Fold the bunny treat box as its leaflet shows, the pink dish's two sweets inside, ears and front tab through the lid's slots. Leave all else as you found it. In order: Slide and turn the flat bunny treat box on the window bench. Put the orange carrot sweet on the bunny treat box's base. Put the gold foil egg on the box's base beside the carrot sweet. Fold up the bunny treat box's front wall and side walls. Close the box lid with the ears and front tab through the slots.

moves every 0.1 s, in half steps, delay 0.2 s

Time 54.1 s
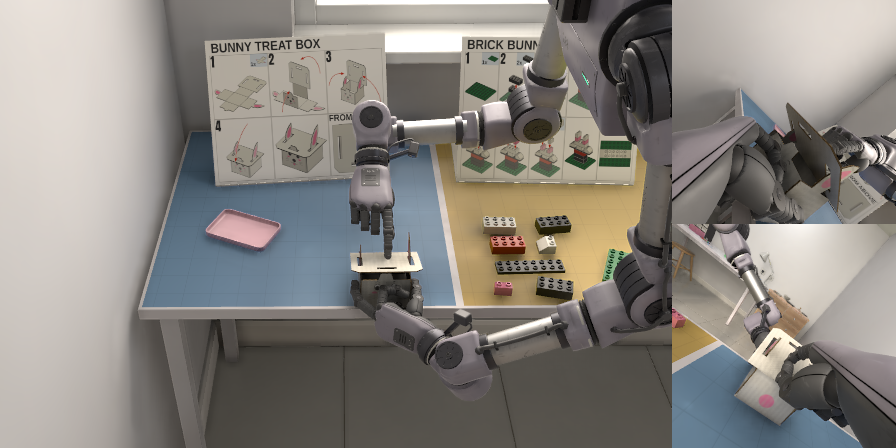C538 R520729534500596472498472404000t533578595i527612620m505540564r489537559l473536554e594689579 L525735511500500600600507500048t511489627i520468583m505383624r489467567l474468562e612689456

Ri500498501
Ri500497501
R499506498 L500500496
R499510498i500497501 L500500491
R501510497
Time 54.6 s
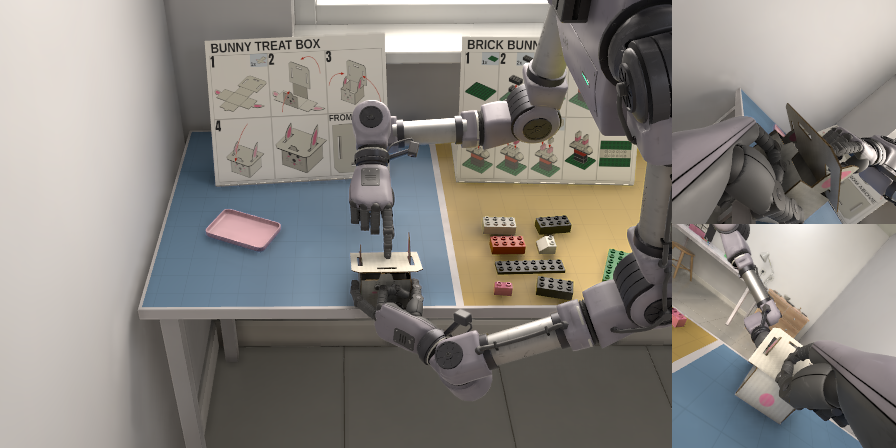C538 R520729534499596472498472404000t533578595i527611621m505540564r489537559l473536554e594689579 L525735511500500600600507500048t510489627i520468583m505384624r489467567l474468562e612689456

R499508498
R499506503i500497501 Lt499498500
R499502507
R501500511i500496502 Lt498498500m500501500
R501502511 Lt499498500
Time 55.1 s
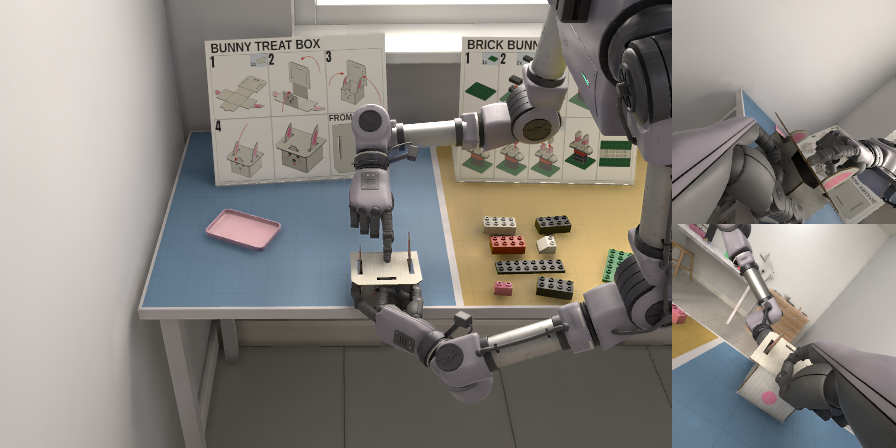C538 R519731533500596472498472404000t533578595i527611621m505540564r489537559l473536554e594689579 L525735510500500600600507500048t510489627i520468583m505384624r489467567l474468562e612689455

R500502509
R499502507
Ri500498501
Ri500499500
R500500500
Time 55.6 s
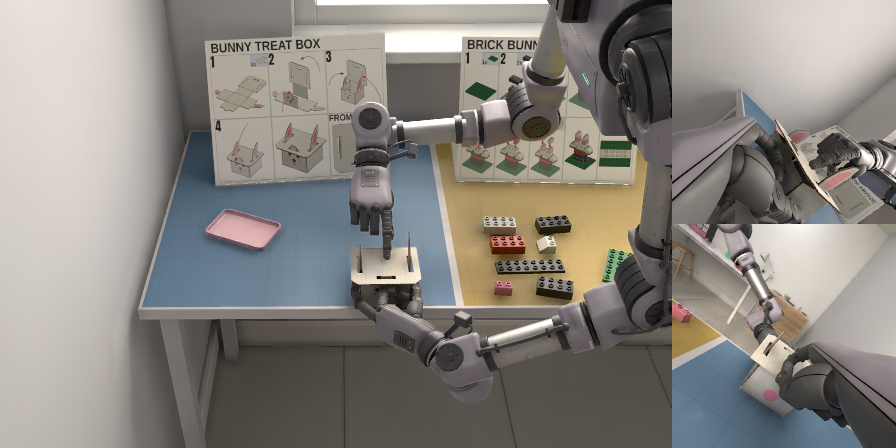C538 R519731536500596472498472404000t533578595i526609622m505540564r489537559l473536554e594688581 L525735510500500600600506500048t510489627i520468583m505384624r489467567l474468562e612689455

hold
hold
Ri500499500
R499502498
R500506496
R499510494
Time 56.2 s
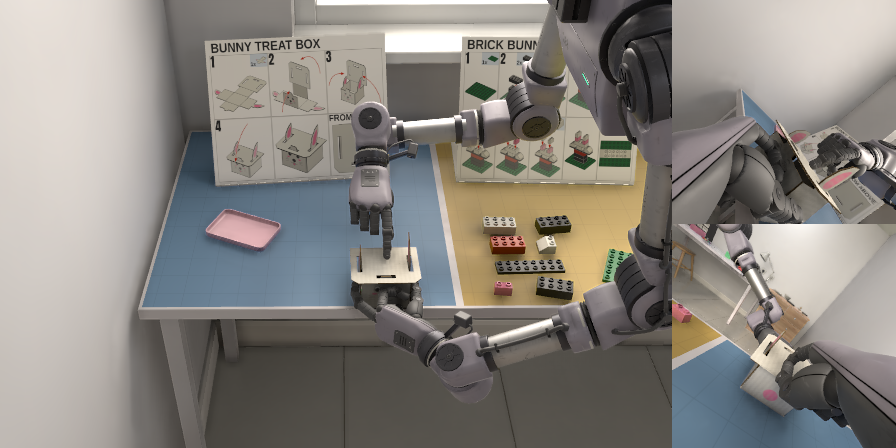C538 R519731536499596472498472404000t533578595i526609621m505540564r489537559l473536554e594688581 L525735510500500600600506500047t510489627i520468583m505384624r489467567l474468562e612689455

R500514496i500499500
R501512497
Ri500498501
hold
hold
